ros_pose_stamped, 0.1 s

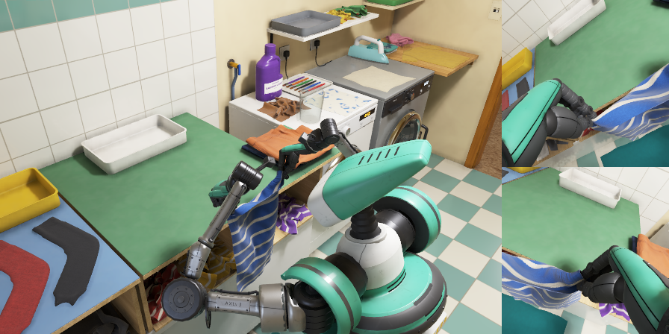R 492 -120 1003, 0 34 -94, 100 0 0, 0, tips 18 47 123, 26 52 126, 5 40 121, -10 43 56, -22 42 51. L 486 123 1004, 1 -11 -99, -100 0 -1, 0, tips 14 -43 124, 25 -49 125, 6 -49 125, -10 -43 56, -22 -42 51. Base. Camera -234 758 1791, 59 -59 -55, -70 -71 0
right_pose: {position: {x: 0.4918, y: -0.1196, z: 1.0025}, orientation: {x: -0.697, y: -0.696, z: -0.122, w: 0.123}}
right_gripper: {position: 0.0000}
right_thumb: {thumb_x: 0.0179, thumb_y: 0.0474, thumb_z: 0.1233}
right_index: {index_x: 0.0264, index_y: 0.0525, index_z: 0.1264}
right_middle: {middle_x: 0.0052, middle_y: 0.0404, middle_z: 0.1214}
right_ring: {ring_x: -0.0101, ring_y: 0.0430, ring_z: 0.0559}
right_little: {little_x: -0.0220, little_y: 0.0420, little_z: 0.0508}
left_pose: {position: {x: 0.4863, y: 0.1231, z: 1.0043}, orientation: {x: 0.705, y: -0.707, z: 0.042, w: 0.036}}
left_gripper: {position: 0.0000}
left_thumb: {thumb_x: 0.0139, thumb_y: -0.0429, thumb_z: 0.1240}
left_index: {index_x: 0.0247, index_y: -0.0488, index_z: 0.1253}
left_middle: {middle_x: 0.0057, middle_y: -0.0491, middle_z: 0.1251}
left_ring: {ring_x: -0.0098, ring_y: -0.0428, ring_z: 0.0557}
left_little: {little_x: -0.0217, little_y: -0.0416, little_z: 0.0509}
base: {forward: 0.0000, left: 0.0000, turn_left: 0.000}

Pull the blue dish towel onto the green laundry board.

right_pose: {position: {x: 0.4918, y: -0.1222, z: 1.0022}, orientation: {x: -0.696, y: -0.696, z: -0.123, w: 0.123}}
right_gripper: {position: 0.0002}
right_thumb: {thumb_x: 0.0219, thumb_y: 0.0865, thumb_z: 0.0970}
right_index: {index_x: 0.0157, index_y: 0.0264, index_z: 0.1128}
right_middle: {middle_x: 0.0031, middle_y: 0.0266, middle_z: 0.1110}
right_ring: {ring_x: -0.0107, ring_y: 0.0428, ring_z: 0.0553}
right_little: {little_x: -0.0212, little_y: 0.0412, little_z: 0.0514}
left_pose: {position: {x: 0.4863, y: 0.1205, z: 1.0046}, orientation: {x: 0.705, y: -0.707, z: 0.041, w: 0.035}}
left_thumb: {thumb_x: 0.0216, thumb_y: -0.0854, thumb_z: 0.0964}
left_index: {index_x: 0.0162, index_y: -0.0271, index_z: 0.1132}
left_middle: {middle_x: 0.0040, middle_y: -0.0288, middle_z: 0.1116}
left_ring: {ring_x: -0.0099, ring_y: -0.0430, ring_z: 0.0553}
left_little: {little_x: -0.0209, little_y: -0.0408, little_z: 0.0517}
base: {forward: 0.0000, left: 0.0253, turn_left: 0.001}
